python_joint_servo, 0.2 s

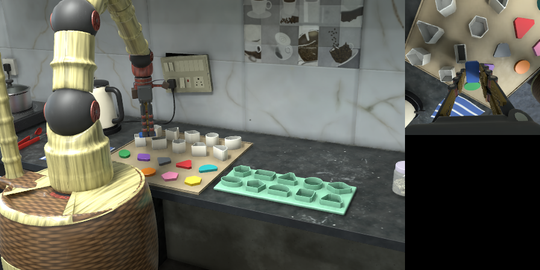R joints -23 24 33 81 0 43 -110, 593 235 102, -1 0 -100, -74 -68 1, 36. Torso joints 258. Camera -730 -866 709, 79 51 -35, 53 -85 -5
arm.servo_j([-0.393, 0.413, 0.575, 1.420, 0.005, 0.743, -1.923])
arm.gripper.move(0.036)
torso.move(0.258)

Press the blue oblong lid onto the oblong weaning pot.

arm.servo_j([-0.379, 0.481, 0.552, 1.347, 0.004, 0.763, -1.959])
arm.gripper.move(0.026)
